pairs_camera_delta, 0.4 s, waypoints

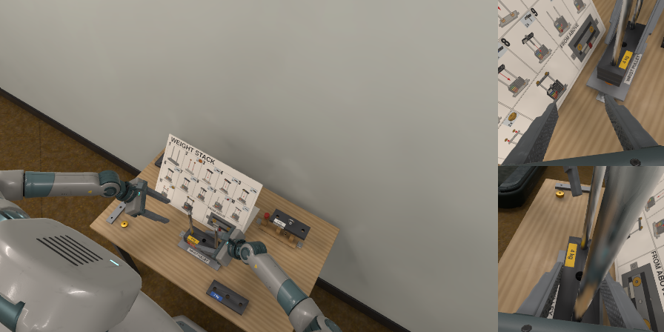R -170 282 1277, -72 0 70, 51 -69 52, 56. L -317 170 1284, 54 43 72, 7 83 -55, 72. Base. Camera 2047, 9 -56 -83

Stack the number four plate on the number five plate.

R: position x=+19 y=+7 z=-10 rotation rx=-0.1 ry=+0.0 rz=+0.0 grip=+22 | L: position x=-49 y=-30 z=+29 rotation rx=+0.6 ry=-5.0 rz=-6.3 | base forward=+0 left=+0 turn_left=+0.0
